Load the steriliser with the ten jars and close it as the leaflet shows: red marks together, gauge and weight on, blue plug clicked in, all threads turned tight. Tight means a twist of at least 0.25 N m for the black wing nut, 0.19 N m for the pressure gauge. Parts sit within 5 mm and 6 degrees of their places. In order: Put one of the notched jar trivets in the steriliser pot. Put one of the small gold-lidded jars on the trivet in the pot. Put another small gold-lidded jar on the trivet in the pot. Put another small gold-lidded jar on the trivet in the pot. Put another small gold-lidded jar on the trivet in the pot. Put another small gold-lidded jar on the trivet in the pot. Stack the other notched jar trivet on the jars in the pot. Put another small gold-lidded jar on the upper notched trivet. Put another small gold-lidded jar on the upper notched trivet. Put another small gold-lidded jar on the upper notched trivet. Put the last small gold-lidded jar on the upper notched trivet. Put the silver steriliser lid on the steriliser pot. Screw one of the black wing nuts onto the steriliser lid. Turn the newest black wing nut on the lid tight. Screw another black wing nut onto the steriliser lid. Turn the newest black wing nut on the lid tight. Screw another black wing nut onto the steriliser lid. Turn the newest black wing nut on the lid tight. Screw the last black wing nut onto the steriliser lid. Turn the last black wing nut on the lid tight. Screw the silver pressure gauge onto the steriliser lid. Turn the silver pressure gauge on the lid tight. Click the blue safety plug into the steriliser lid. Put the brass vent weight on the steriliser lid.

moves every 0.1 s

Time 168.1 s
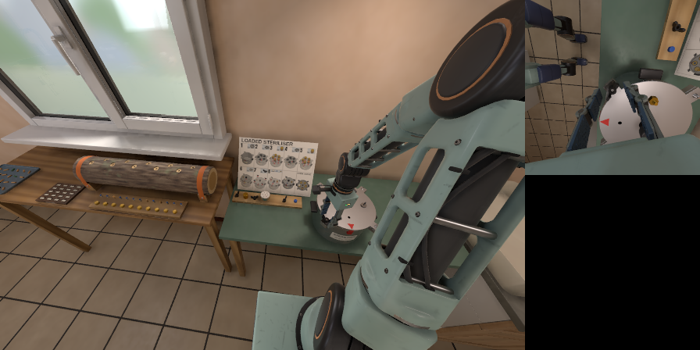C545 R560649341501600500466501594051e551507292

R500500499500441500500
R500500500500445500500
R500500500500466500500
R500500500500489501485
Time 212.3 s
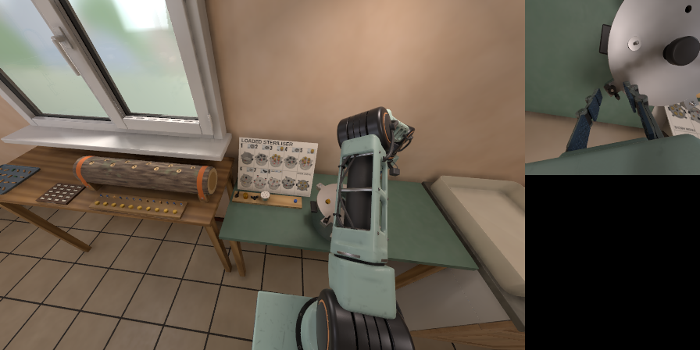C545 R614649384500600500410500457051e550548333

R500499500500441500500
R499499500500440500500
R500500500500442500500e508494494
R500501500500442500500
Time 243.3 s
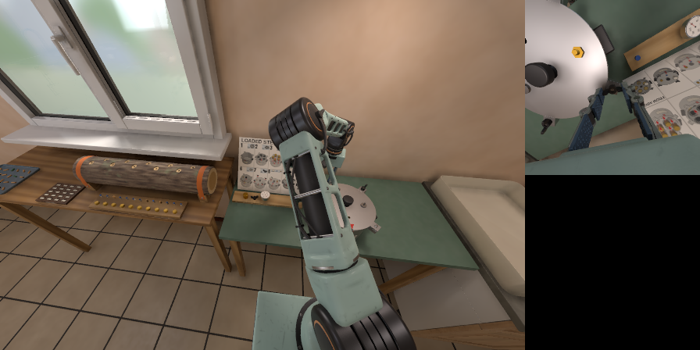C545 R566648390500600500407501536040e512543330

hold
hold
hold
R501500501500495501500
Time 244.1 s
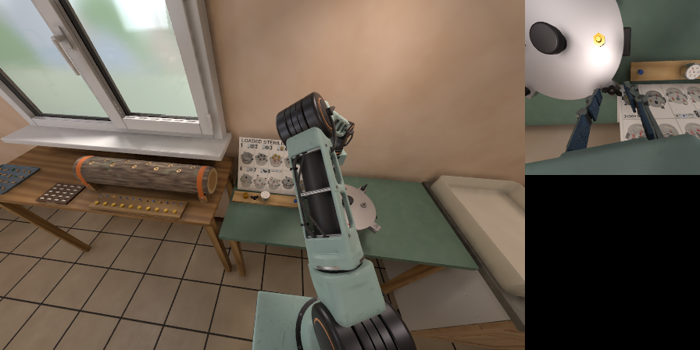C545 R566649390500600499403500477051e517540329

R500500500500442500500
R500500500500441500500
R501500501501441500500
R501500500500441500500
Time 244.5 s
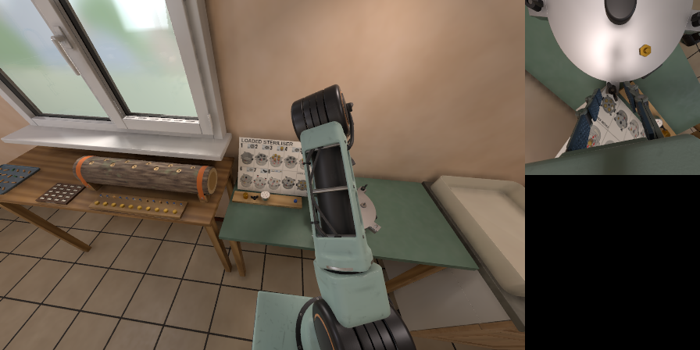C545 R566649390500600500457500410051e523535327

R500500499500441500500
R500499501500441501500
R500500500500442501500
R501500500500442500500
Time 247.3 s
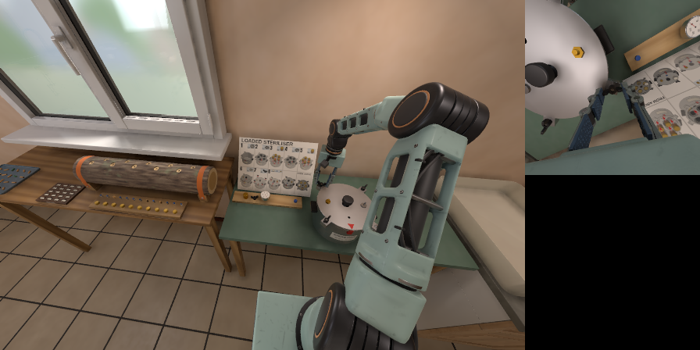C545 R566649390500600500407501536040e565531316

R501500500500525500504
R501500500500547500500
R501500500500557500500
R500500500500559500500
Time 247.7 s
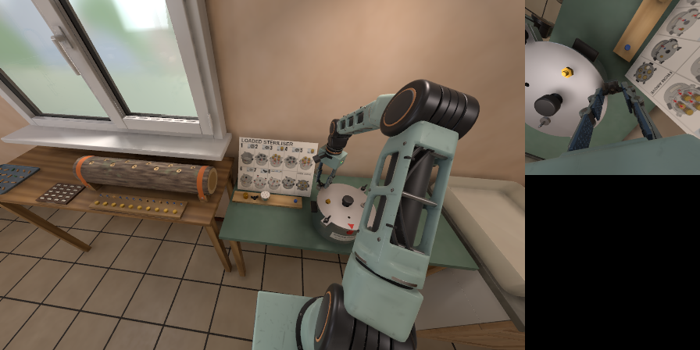C545 R566649390500600499443501582040e560530317

R500500500500559500500
R500500500500559500500
R500500500500559500500
R500501500500559500500e478499506
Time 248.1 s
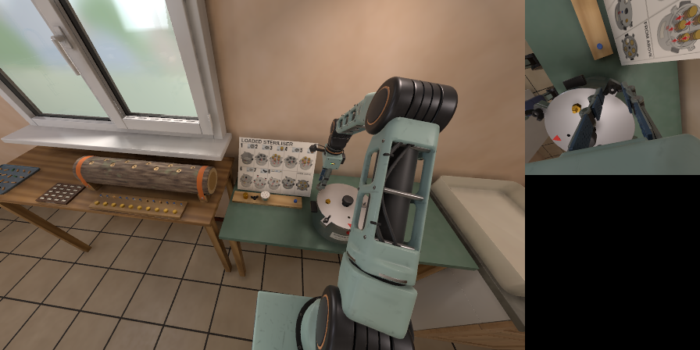C545 R566649390500600500529500596040e553529319

R500501501500558499500
R500501501499559499500
R500501501500559500500
R500501501500558500500
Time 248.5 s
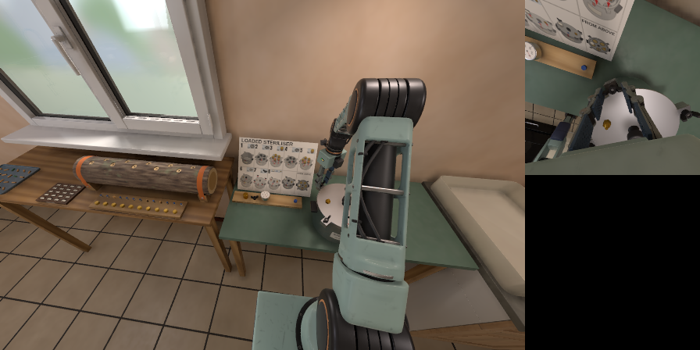C545 R566649390500600500593500537040e544529321

R500501501500558500500
R500501501500558500500
R500501501499559500500
R500501501499559500500
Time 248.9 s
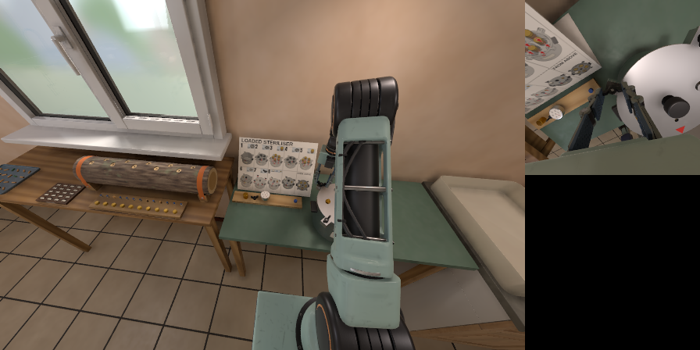C545 R566649390500600499587500451040e536530324

R500501501500559500500
R501501501500559500500
R501501500500558499500
R500501500500559499500
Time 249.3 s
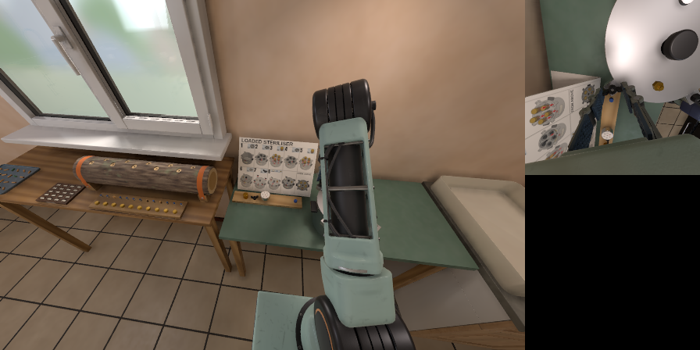C545 R566649390500600500516500401040e529533325

R500501500500559499500e479510506
R500501500499559500500
R500501500499559500500
R500501500499558500500
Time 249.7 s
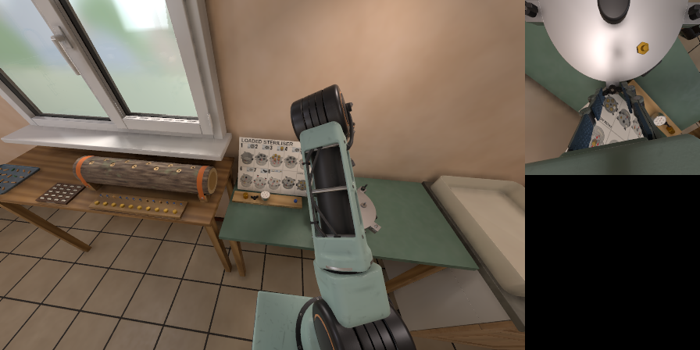C545 R566649390500600500433500426040e521536327

R500501500499559500500
R500501500499559500500
R500501500499559500500
R500501500499555500500e485515506
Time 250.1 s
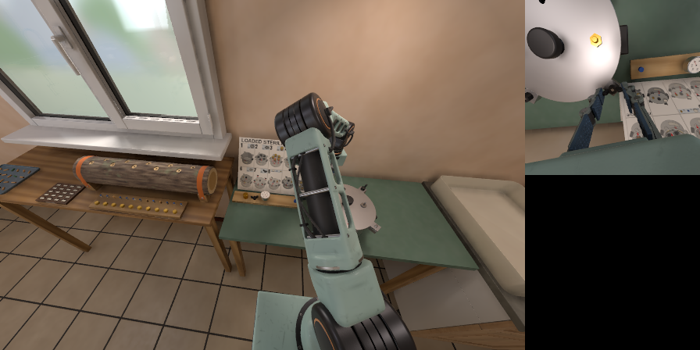C545 R566649390500600500400500507040e515541329

R500501500499534500500
hold
hold
hold
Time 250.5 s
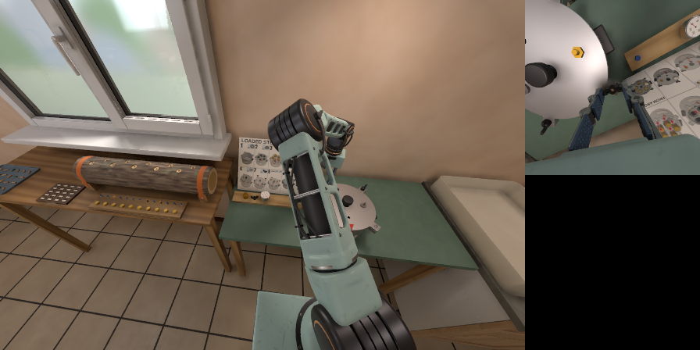C545 R566649390500600500407500536040e512544330

R500501500500500500510
hold
hold
hold
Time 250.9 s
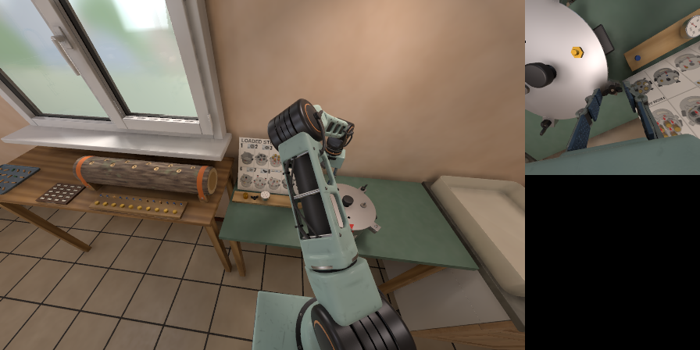C545 R566649390500600500407500536051e512544330

R500500499500486500500
R500500500500463500500
R500500500500447500500
R501499500500441500500
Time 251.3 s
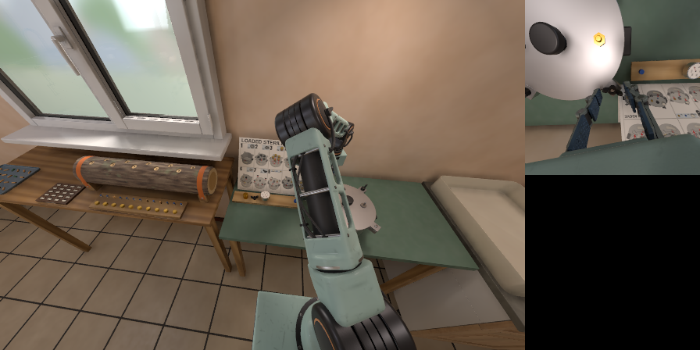C545 R566650390500600500403500478051e516541329

R500499500500441500500
R500499500500441500500e514491496
R500500500500441501500
R500500500500441501500
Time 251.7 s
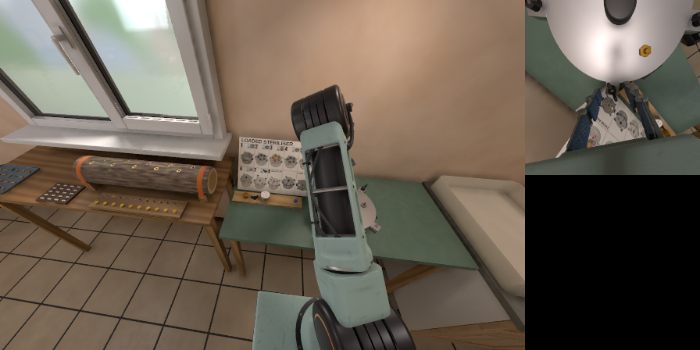C545 R566649390500600499457499410051e522536327

R500499501500441500500
R500500500500442500500
R500500500500441500500
R500500500500441500500
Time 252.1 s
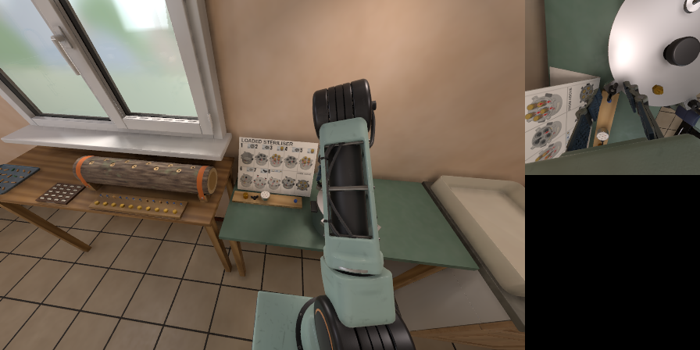C545 R566649390501600499544499410051e530532325

R500500500500442501500
R500500500500442501500
R501499500500456500500
R500500500500479500500e502499499
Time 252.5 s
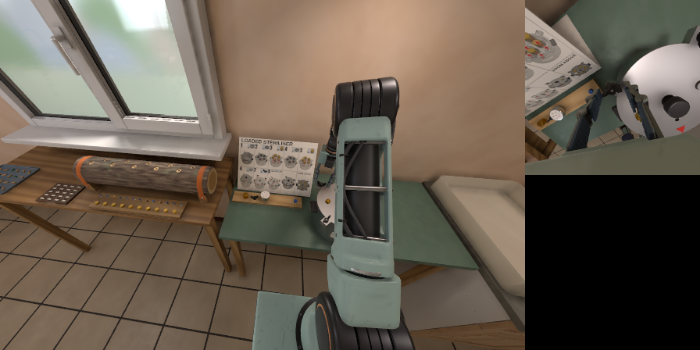C545 R566649390500600499593499463051e537530323

R499501500500494500480
R500501500500500500500
R500500500
hold
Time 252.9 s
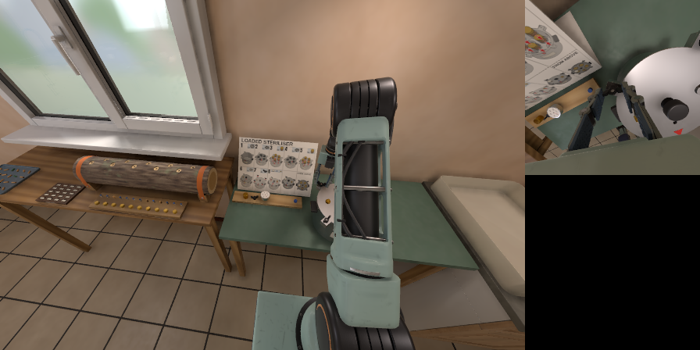C545 R566649390500600499593499464041e537530323

hold
hold
R500500500500512500500
R500500500500532500500
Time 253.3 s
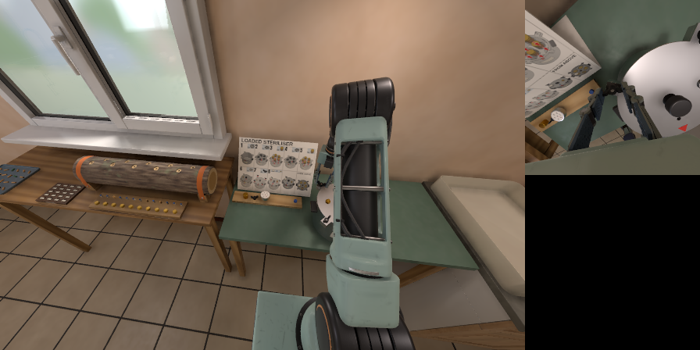C545 R566649390500600500587499451040e536530324

R500500500500545500500
R500500500500548500500
R500500500500549500500
R500500500500550500500
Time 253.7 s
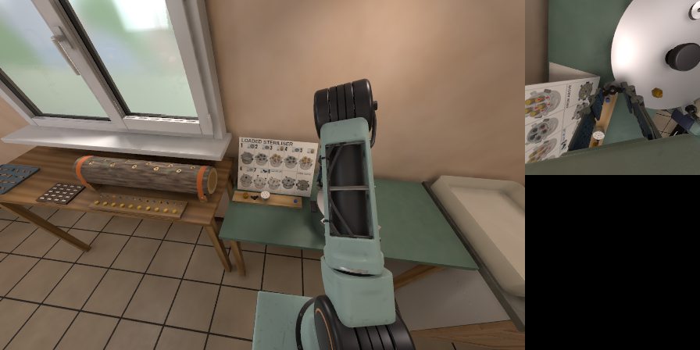C545 R566649390500600500532500405040e530532325

R500500500500550500500
R500500500500549500500
R499500500500549500500
R499500500500550500500
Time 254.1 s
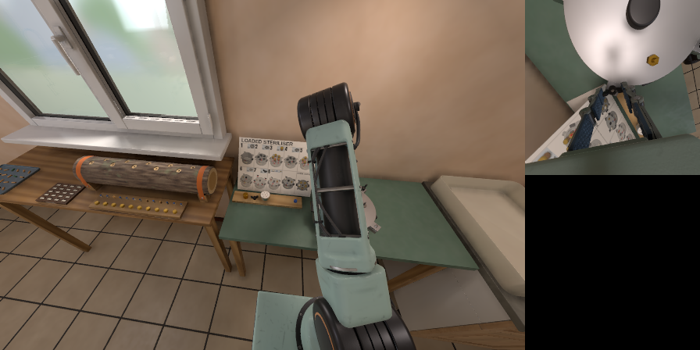C545 R566649390500600500459500409040e525535327

R499500501500539500500
R500500501500520500500
hold
hold
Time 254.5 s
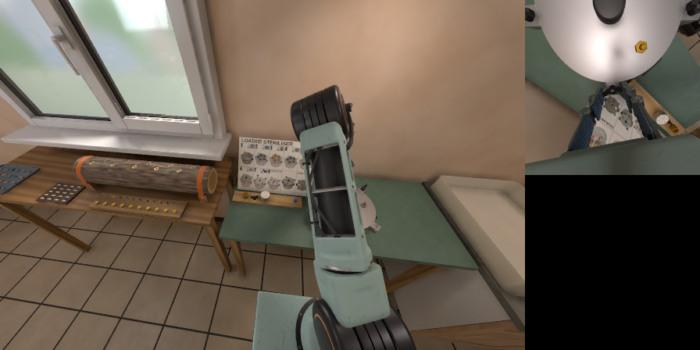C545 R566649390500600500438500422040e522536327

R500500500500502500511
hold
hold
R500500500
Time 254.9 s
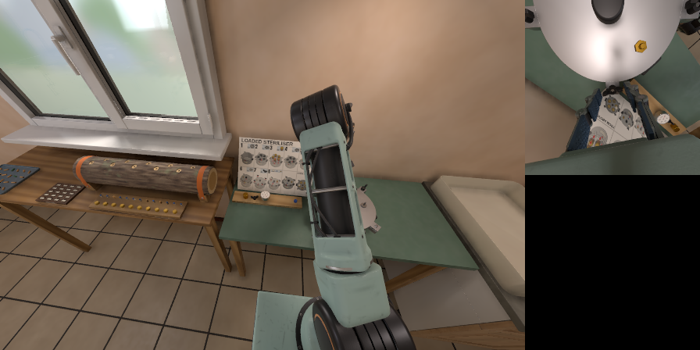C545 R566649390500600500437500423051e522536327

hold
hold
R500489500e495497498
R497478500e493492494
R482479501500496500500e490489490
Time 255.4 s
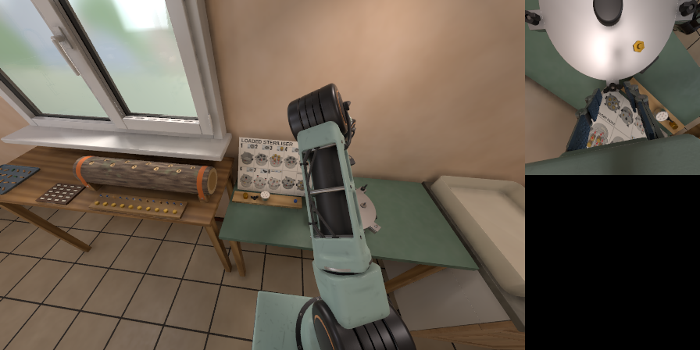C545 R565645390500600500436500423051e520535326

R467487502499491500500
R454500504499488500500
R449511505500487500500
R449516504500487500500
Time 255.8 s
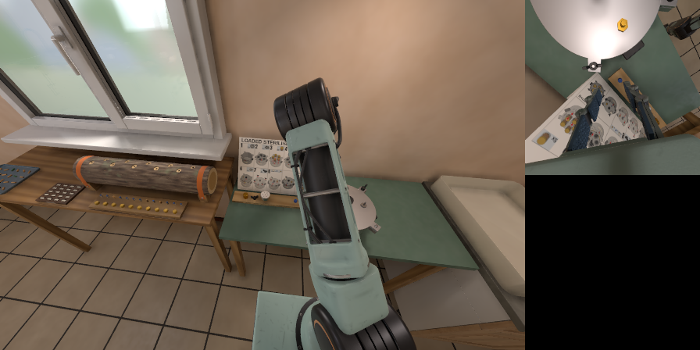C545 R547644392500600500450500413051e513532322

R449516504500487500500
R448516504500486500500
R448516504500486500500
R447516504500487500500
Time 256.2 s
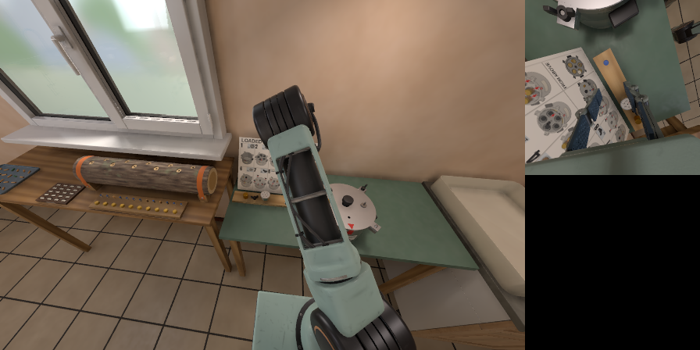C545 R524651393500600499469500405051e503535321

R449515504500487500500
R448516504500486501500
R449516505501487501500e478515499
R449519504501487500500
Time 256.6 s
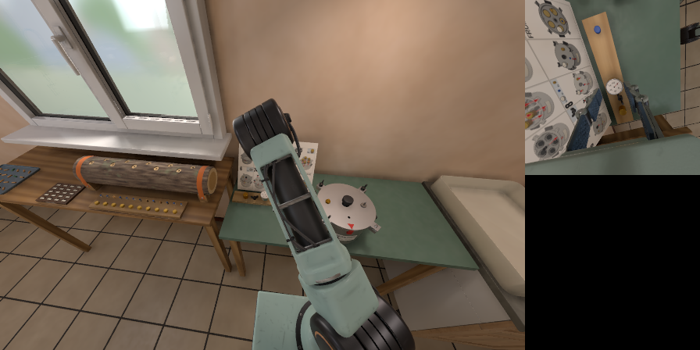C545 R501658395500600500489500401051e494541321

R453522504500488500500
R464531503500491501500
R476537502500494501500
R488532501
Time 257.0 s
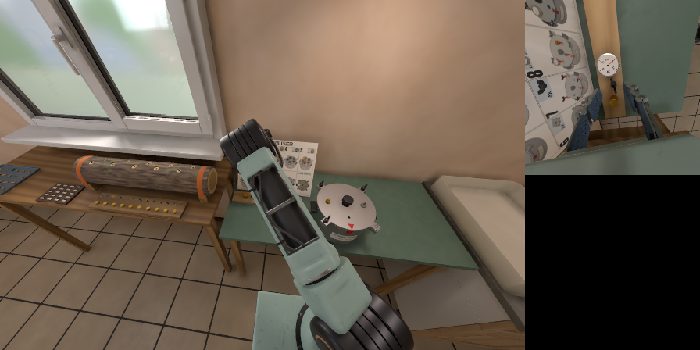C545 R485671396501600499504499400051e487552324

R496521501501499500500
R500509500
R500502500
hold
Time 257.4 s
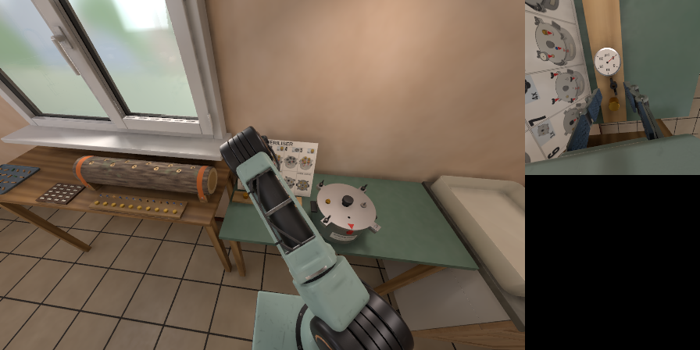C545 R484676397501600500505500400051e486556325

hold
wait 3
R500500500500500500476
hold
hold
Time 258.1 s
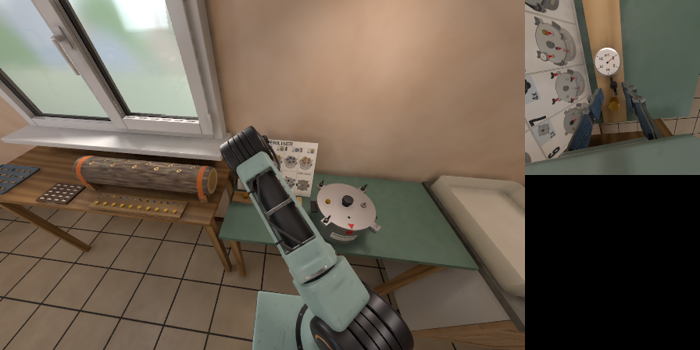C545 R484676397501600500504500400038e487556325

hold
hold
hold
R500503499500499500500
R500508497500498500500
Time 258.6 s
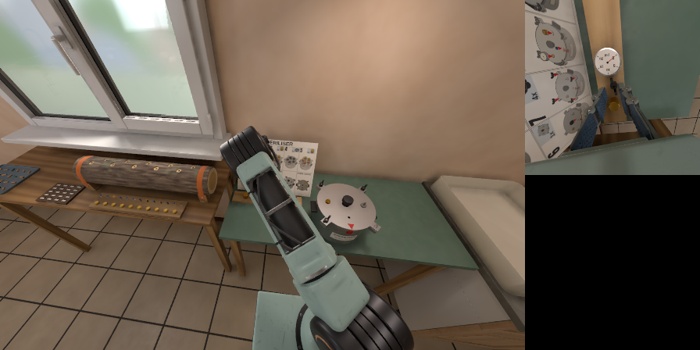C545 R484677396501600500505500400027e486556325

R500513497500498500500
R500516499
R500515500
R500511501
